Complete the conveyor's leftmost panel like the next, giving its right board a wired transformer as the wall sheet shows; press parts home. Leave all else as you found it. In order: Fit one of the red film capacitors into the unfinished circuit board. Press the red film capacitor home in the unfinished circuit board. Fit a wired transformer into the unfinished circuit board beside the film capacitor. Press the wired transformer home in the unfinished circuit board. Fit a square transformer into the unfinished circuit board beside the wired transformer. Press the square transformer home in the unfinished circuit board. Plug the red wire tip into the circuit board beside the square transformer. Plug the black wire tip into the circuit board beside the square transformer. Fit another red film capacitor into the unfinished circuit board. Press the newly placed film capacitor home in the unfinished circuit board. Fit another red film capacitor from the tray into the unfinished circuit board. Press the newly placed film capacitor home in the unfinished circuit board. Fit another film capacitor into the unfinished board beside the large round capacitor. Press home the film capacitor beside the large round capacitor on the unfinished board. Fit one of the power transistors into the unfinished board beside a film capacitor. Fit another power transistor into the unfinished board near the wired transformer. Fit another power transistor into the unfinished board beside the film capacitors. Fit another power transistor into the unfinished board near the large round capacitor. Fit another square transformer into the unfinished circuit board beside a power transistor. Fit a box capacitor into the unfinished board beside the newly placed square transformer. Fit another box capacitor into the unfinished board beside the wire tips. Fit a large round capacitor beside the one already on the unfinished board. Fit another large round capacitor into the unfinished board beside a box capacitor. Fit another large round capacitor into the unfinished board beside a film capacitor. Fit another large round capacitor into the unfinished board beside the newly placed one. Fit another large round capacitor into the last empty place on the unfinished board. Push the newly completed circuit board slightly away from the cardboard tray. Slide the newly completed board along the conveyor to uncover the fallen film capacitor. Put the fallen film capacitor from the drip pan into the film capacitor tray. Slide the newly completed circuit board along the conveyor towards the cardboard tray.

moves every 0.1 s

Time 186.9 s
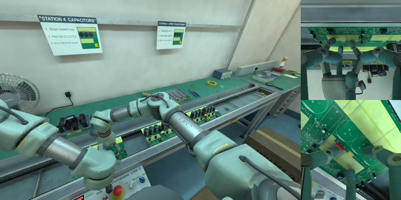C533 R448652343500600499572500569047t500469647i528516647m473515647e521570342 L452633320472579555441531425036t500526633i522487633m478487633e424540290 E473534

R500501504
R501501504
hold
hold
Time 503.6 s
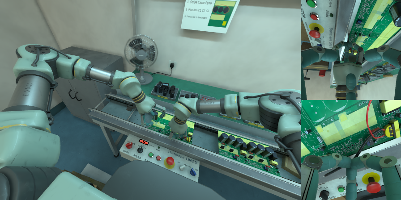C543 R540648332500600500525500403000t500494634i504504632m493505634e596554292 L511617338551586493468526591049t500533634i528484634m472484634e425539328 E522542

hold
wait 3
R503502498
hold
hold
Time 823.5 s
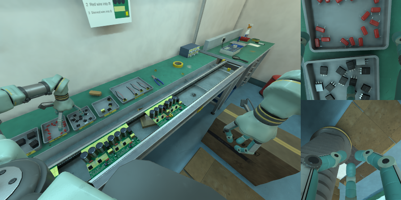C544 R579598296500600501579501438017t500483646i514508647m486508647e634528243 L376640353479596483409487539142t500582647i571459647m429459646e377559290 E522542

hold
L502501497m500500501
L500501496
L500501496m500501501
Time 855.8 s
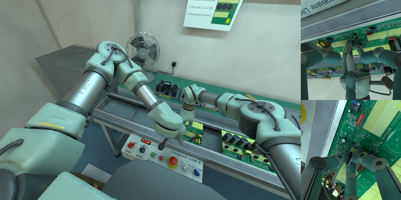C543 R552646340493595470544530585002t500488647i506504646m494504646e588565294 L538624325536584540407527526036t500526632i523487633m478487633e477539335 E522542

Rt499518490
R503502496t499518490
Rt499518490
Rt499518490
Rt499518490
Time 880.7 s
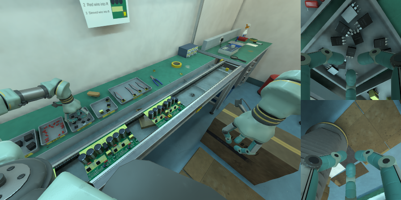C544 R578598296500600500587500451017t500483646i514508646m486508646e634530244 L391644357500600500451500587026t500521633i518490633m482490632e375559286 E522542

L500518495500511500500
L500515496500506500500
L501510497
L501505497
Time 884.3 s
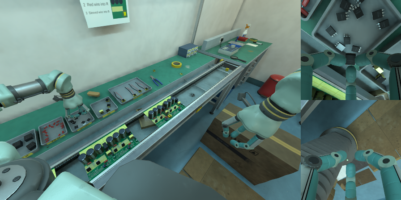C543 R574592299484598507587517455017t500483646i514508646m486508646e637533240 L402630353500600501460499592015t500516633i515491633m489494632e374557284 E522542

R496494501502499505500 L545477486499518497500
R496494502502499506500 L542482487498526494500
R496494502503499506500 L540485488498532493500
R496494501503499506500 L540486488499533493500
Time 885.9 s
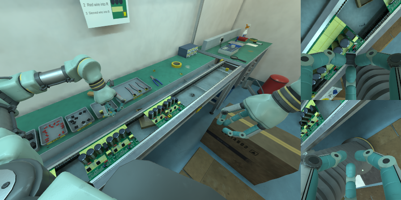C544 R565582304457589518581546463017t500483646i514508646m486508646e640539235 L461607338530595488590476536015t500516633i515491633m489494632e385557301 E522542

R496494501502499506500 L540486487508531489500
R496494501502499506500 L540486488509531489500
R496494501503499505500 L540486488509530489500
R496494501503500505500 L540486487509530489500
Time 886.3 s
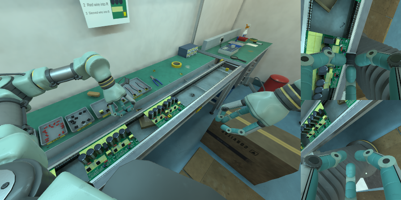C544 R563579306451585520578553466017t500483646i514508646m486508646e640540235 L476602334537592485592462496015t500516633i515491633m489494632e391557308 E522542

R495494501503500506500 L540486487510530488500
R495494501503499506500 L540486487511530488500e523500520
R496494501503499506500 L540487487512529488500
R496493501503499506500 L540487487512529488500
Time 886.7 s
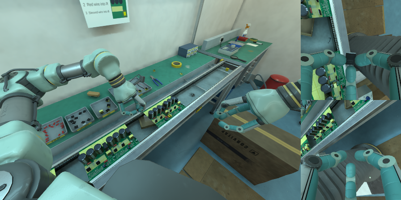C544 R561576307445580522574560468017t500483646i514508646m486508646e641542234 L490596330545588482576452456015t500516633i515491633m489494632e398556314 E522542

R496493501503499506500 L540486487513529487500
R496494501503499505500 L537487488513527488500
L526492491509518492500
R499499499501500502500 L513496494
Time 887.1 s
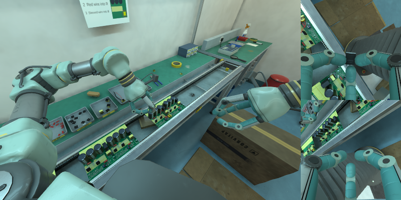C544 R559574308441577524571564470017t500483646i514508646m486508646e641544234 L502592327550584480552452430015t500516633i515491633m489494632e406556320 E522542

R500500498
hold
hold
hold
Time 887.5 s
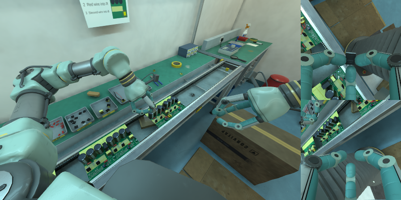C544 R559574308440576524570565471017t500483646i514508646m486508646e641544234 L502592327551584480552452430015t500516633i515491633m489494632e406556320 E522542

hold
R500501497 L502501497
L503501497i493506494m503500499
L503501497500500500500
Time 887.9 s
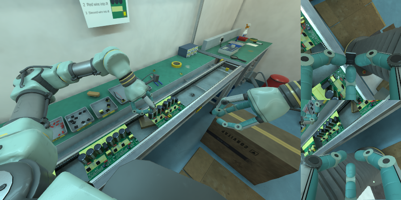C544 R559574308440576524570565470017t500483646i514508646m486508646e641544234 L502592327551584480552452430015t500516633i515491633m489494632e406557320 E522542

hold
hold
hold
R498498499501500502500 L515495493505510496500
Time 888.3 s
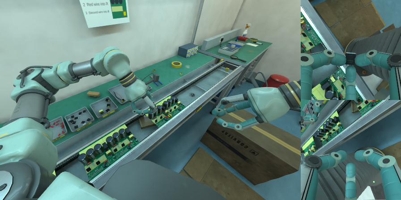C544 R559574308440576524570565470017t500483646i514508646m486508646e641544234 L502592327551584480552452429015t500516633i515491633m489494632e406557320 E522542

R497496500502499504500 L529490489511520491500
R495496501503499505500 L540486487515526487500
R496498501503499505500 L542486487516527486500
R494500501503500504500 L541487487517526486500
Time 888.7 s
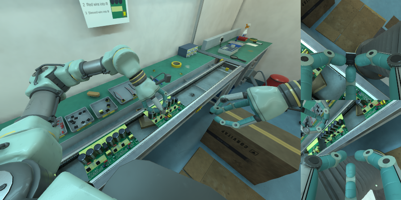C544 R557572309436572526567569473017t500483646i514508646m486508646e641546234 L515587323557579477518461410015t500516633i515491633m489494632e415557325 E522542

R493502502 L540487486517526486500
R492504502 L540487487518525486500
R493506501500500501500 L540488486517524486500
R494508501 L541494486516522487500
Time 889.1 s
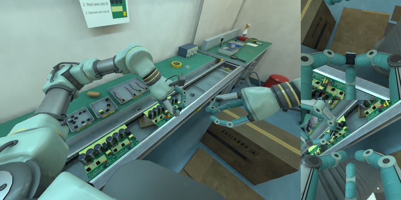C544 R554574310434571527566571474017t500483646i514508646m486508646e640547236 L530582319563573475482482403015t500516633i515491633m489494632e426557330 E522542

R494508500 L541502485514518489500
R495507500 L535512486509511494500
R496506500 L526517488
L515514491
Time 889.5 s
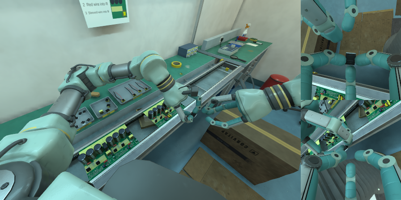C544 R551576311434571526565571474017t500483646i514508646m486508646e640548238 L542585315565571474468494405015t500516633i515491633m489494632e437560333 E522542

hold
L502502496
hold
hold
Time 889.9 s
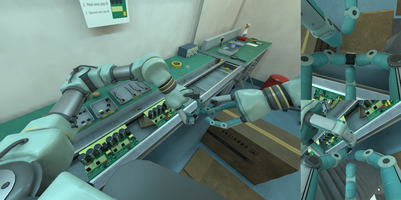C544 R551576311434571526566571474017t500483646i514508646m486508646e640548238 L542586315565571474469494405015t500516633i515491633m489494632e439561333 E522542

B500500501
B496499507
B490497520
B482495536
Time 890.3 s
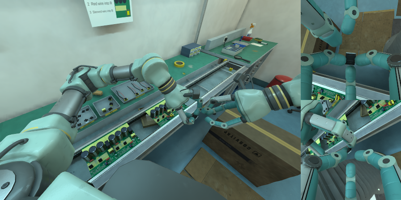C544 R551576310434571526565571474017t500483646i514508646m486508646e639548236 L542586315565571474469493405015t500516633i515491633m489494632e440561333 E522542

B476492550
B468490558
L504503502500500500500 B459488566
L508506507 B452484575
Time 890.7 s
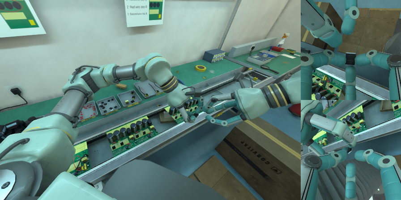C542 R554575315435571527566570475017t500483646i514508646m486508646e645549246 L545585319566571475469495405015t500516633i515491633m489494632e446562340 E522542

B447480578
B449479574
B455483566
B466489563
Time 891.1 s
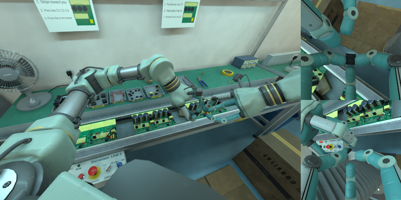C541 R557576321434570527565572474017t500483646i514508646m486508646e644552253 L548587325565572475468495405015t500516633i515491633m489494632e450564351 E522542

B475493556
L496503512 B482496545
B488498531
B495499516
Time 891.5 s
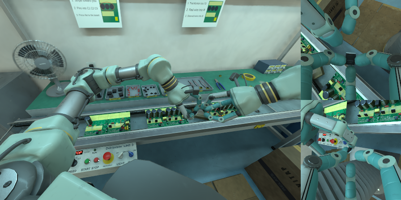C542 R556577321435571526566571474017t500483646i514508646m486508646e644551253 L547587326566571474469494405015t500516633i515491633m489494632e448565344 E522542

B499501508
B500505513
B500511526
B499517540
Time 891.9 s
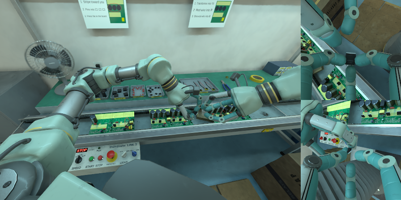C542 R555577321434570527565571474017t500483646i514508646m486508646e641551251 L545587325565572474469494405015t500516633i515491633m489494632e445565344 E522542

B499522551
B498526560
B497529568
B497531574
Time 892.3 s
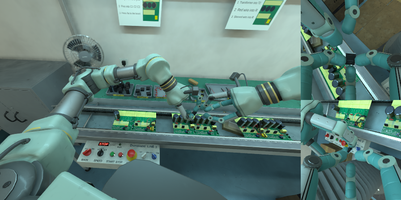C543 R555577318435571526566570473017t500483646i514508646m486508646e648550242 L547587322566570474469494405015t500516633i515491633m489494632e452563338 E522542

B498532577
B497532578
B496531577
B496530575
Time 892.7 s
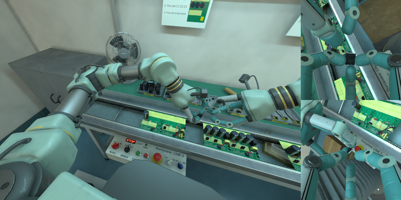C543 R559575314434570527565571474017t500483646i514508646m486508646e650550236 L550586318565571475469495405015t500516633i515491633m489494632e456561339 E522542

B497529570
B498527562
B499523552
B499517541
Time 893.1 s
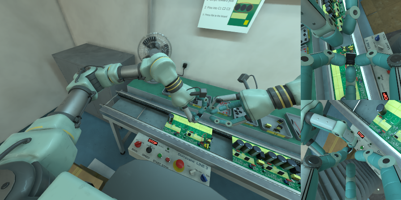C543 R559576314435571526566571473017t500483646i514508646m486508646e651550237 L550586318566571474469494405015t500516633i515491633m489494632e456561337 E522542

B500512528
B500506515
hold
hold
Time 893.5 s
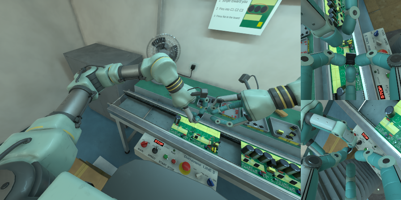C543 R559576314434571527565571474017t500483646i514508646m486508646e649550240 L550586318566571474469495405015t500516633i515491633m489494632e453561337 E522542

hold
hold
hold
hold
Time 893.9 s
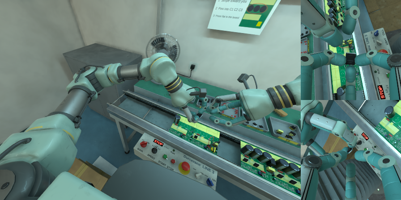C543 R558576314434571527566571474017t500483646i514508646m486508646e648550240 L549586319566571474469495405015t500516633i515491633m489494632e452561337 E522542

hold
hold
R510516504 L510516503
R519531510 L518531509
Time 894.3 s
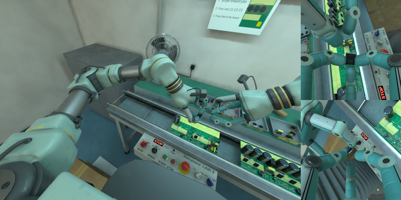C543 R560578315434571527566571474017t500483646i514508646m486508646e648551240 L551588320566571474469495405015t500516633i515491633m489494632e452562338 E522542

R525543515500500500500 L525543514500500500500
R527544517 L526545516
R527544516 L526545516
R526544515 L525544515
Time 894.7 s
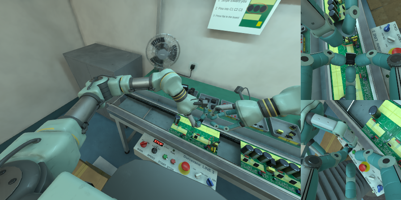C543 R568592320434571527565571474017t500483646i514508646m486508646e648559239 L559603325566571474469495405015t500516633i515491633m489493632e459571337 E522542

R525544515 L525543514
R525544516 L525544514
R526544516 L525544515
R526544516 L525544515
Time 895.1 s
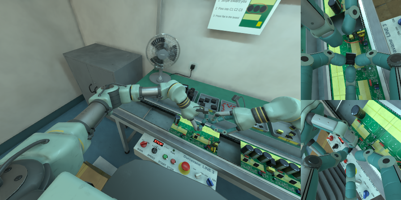C543 R578610327434571527566571474017t500483646i514508646m486508646e647567241 L569620332566571474468494405015t500516633i515491633m489493632e467580335 E522542

R526544516 L525544515
R525543515 L525543514
R521537513 L521536512
R517528509 L516527509
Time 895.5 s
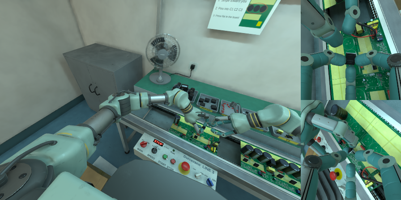C543 R586625333434571527566571474017t500483646i514508646m486508646e644574244 L577635337566571474468494405015t500516633i515491633m489493632e477587331 E522542

R510516505 L509515504
L504506501
hold
hold
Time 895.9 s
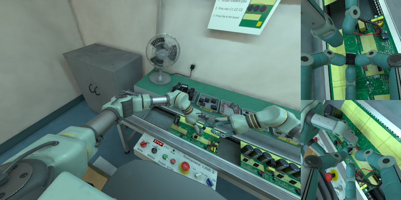C543 R587627334435571527566571474017t500483646i514508646m486508646e643576246 L578637338566571474469495405015t500516633i515491633m489493632e479589330 E522542

hold
R502502500
R502502501 L501502500
R502502502
hold
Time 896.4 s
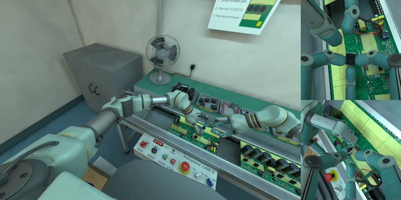C543 R587627334435571527566571474017t500483646i514508646m486508646e643576246 L578638339566571475469495405015t500516633i515491633m489493632e479589330 E522542

hold
hold
R495510500505503500500
R489518501509506499500
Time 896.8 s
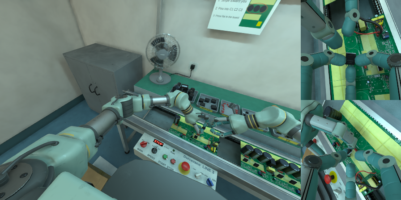C543 R586629334436570531566571475017t500483646i514508646m486508646e643577246 L578638339566571474469495405015t500516633i515491633m489493632e479589330 E522542

R487520501509506500500
R490514503
R493511504
R495510504 L501501499
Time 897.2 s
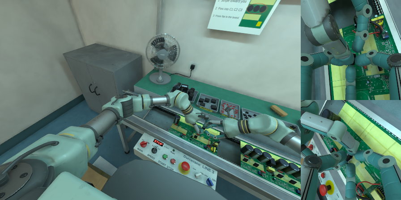C543 R582634336437568538564573476017t500483646i514508646m486508646e642582243 L578637339566571474469495405015t500516633i515491633m489493632e479589330 E522542

R498507502
hold
hold
Rt500504500i497498500m503499500
Ri496498500
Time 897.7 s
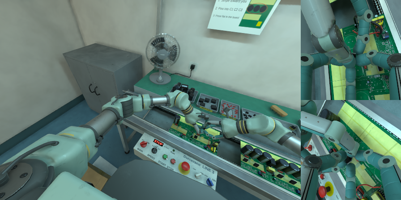C543 R581635336437568538565573476016t500484646i514508646m486508646e642583244 L578637339566571474469495405015t500516633i515491633m489493632e479589330 E522542

Rt500505500m503498500
Rt500505500i496497500m503498500
Rt500505500i495497500m503498500
Rt500499500m499500501 Lt500494496m502501499
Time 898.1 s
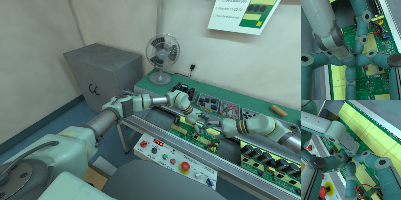C543 R581634336437568538565573476009t500488648i511507648m489507647e642583244 L578637339566571474469495405015t500516633i515491633m489493632e479589330 E522542

Rt500499499i494496499m499500500
Ri493495499
Rt500505498i495496497m504497498
Rt500510496i491494493m510495495
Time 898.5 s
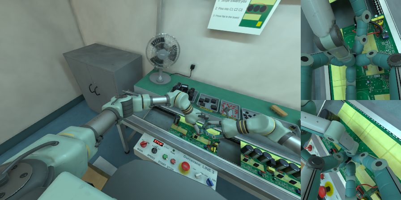C543 R581635336437568538565573476007t500487647i507506648m489506646e642583244 L578637339566571474469495405015t500516632i515491632m489494632e479589330 E522542

Ri493494494m509495496
Ri493493495
Rt500509496i493492495m506494496
Rt500511495i491490493m507493495
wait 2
Ri491489493m508492495 Lt500497498i496503497m501500499
Rt500512494 Lt500501500i499500500m501500500
Rm508492494 Lt500502500i501499500m499499500
Lt500503500i503498500m497498500
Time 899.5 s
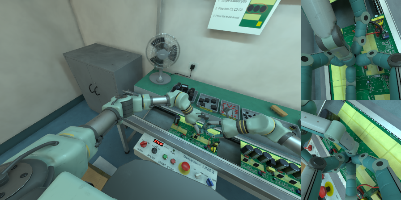C543 R581635336437568538565573476003t500489647i505506646m493505645e642583244 L578637339566571474469495405015t500517632i515491632m489494633e479589330 E522542

Ri491488493m509492494 Lt500504500i504498500m496498500
Rt500513493i491488492 Lt500508500i508496501m490495500
Rm509491493 Lt500506500i509496501
Rt500514493 Li509496501m493496500
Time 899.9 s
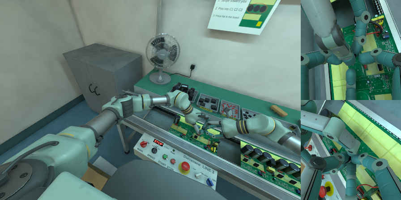C543 R581635336437568538565573476002t500489647i505505646m493505645e642583244 L578637339566571475469495405030t500524633i521487633m481490632e479589330 E522542

Li504498500
Ri491488492m509491493 Li499501500
Ri491487492m509490493 L500500499i497502500
Rt500515492m510490493 L498498500i497502500
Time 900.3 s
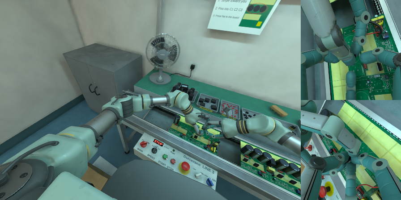C543 R581635336437568538565573476002t500488647i505505646m493505645e642583244 L578637339566571474469495405035t500525633i523487633m478488632e479589330 E522542

L495494501t500508501i505497501m493496501
L492491502
L490489503
L488487504
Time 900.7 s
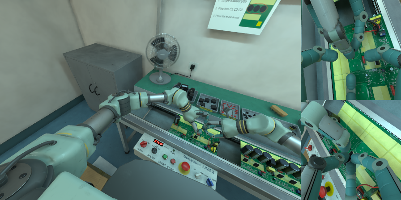C543 R581635336437568538565573476002t500488647i505505646m493505645e642583244 L575634340566571475469495405048t500533633i528484634m472484633e476587331 E522542

L489488503
L492491502
L495495501
Rm508490493
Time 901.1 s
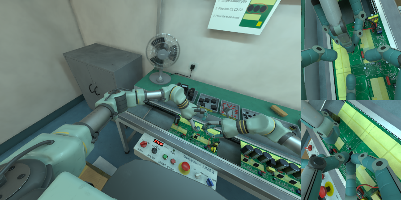C543 R581635336437568538565573476002t500488647i505505646m493505645e642583244 L572630341566571475469495405050t500533633i528484634m472484633e473585332 E522542

hold
hold
R501499498500492491500t500516491i492487492 L492500492508505502500t500495499i497502499m504502499
R500496497499484483500 L483498485516510503500i496502499
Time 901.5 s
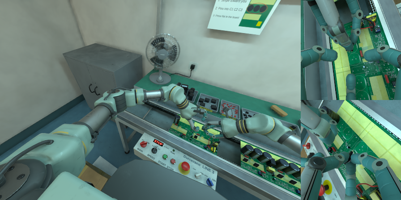C543 R581634336439572534570569480002t500488647i505505646m493504645e641582245 L570630340564573476466500406047t500531633i527484633m473484633e472584333 E522542

R498492496499478477500e484457549 L477496481521514504500t500495499m504502499
R498493495497476477500e479458551 L475497480521515505500t500498500i496502500m504502500
R499493495497475478500e474461552 L476497480521516506500i497502500
R500494495496474480500e469463553 L477498479520516507500t500497500i499501500m501500500
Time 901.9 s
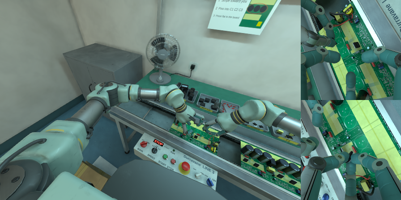C543 R581632334453586518588548500002t500488647i505505646m493504645e639569255 L562629334557581485450520415039t500528633i524486633m477486633e465577335 E522542

R499494495495474481500i493486493m507490494e465465552 L478498479520516507500t500495498i496502497m503502497
R498494495493473482500 L477498480519517508500t500499500i499500500m501500500
R498493496492473484500 L477497480518517509500
R498493495491473485500 L480497480518518509500
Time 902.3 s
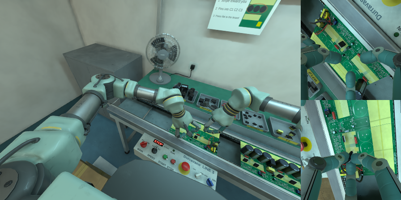C543 R581630332474596495591526532002t500488647i506504646m493504645e632558267 L551628327546589497430534438035t500526632i522487633m478487632e463568337 E522542

R498494495490473486500 L490498481518517508500
R498494495489472487500 L501497482519517506500
R498495495488472488500 L512498483520517505500
R498495494486472489500 L518498483520517504500
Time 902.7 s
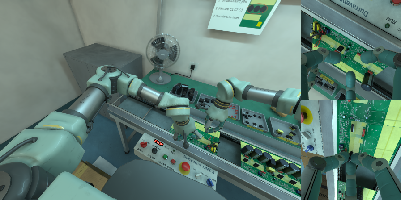C543 R580627330495597476578519560002t500488647i506504646m493504645e620550278 L551626321540591510416541464036t500526633i522487633m478487633e470560337 E522542

R498495494485473490500 L522498483520516504500
R497496494484473492500 L522498484520516505500
R498503493484476493500 L522498484520516506500e516474496
R499513493485480494500t501517490i493487493m506489494 L522498485520516507500e518470494
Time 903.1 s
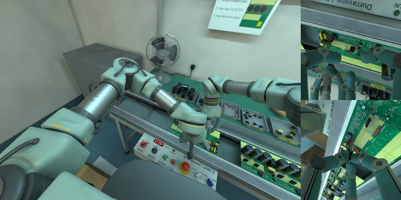C543 R580626328516590459557526578002t500488647i506504646m493504645e604545287 L559625315538589525409540494036t500526633i522487633m478487633e487552334 E522542

R500528494490487496500 L522498485520516508500e522467490
R501538496 L522497486519515509500e522463487
R502538496 L519499488516512508500e516469488
R502529496 L515500491512509506500
